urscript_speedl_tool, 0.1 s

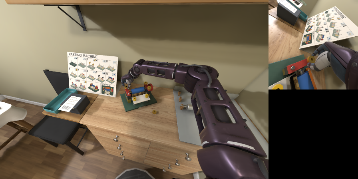R -55 408 468, 0 100 0, -83 0 56, 10, tips 12 23 104, 14 55 105, 5 37 55, -8 34 49, -18 33 44. Base. Camera 524, 0 68 73, 100 0 0

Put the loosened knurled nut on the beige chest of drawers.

speedl(in_tool([-0.005, -0.001, -0.016, 0.00, 0.00, 0.00]), a=5)
rq_move(255)
set_thumb([0.000, 0.000, 0.000])
set_index([0.000, 0.000, 0.000])
set_middle([0.000, 0.000, 0.000])
set_ring([0.000, 0.000, 0.000])
set_little([0.000, 0.000, 0.000])
set_base([0.000, 0.000, 0.00])
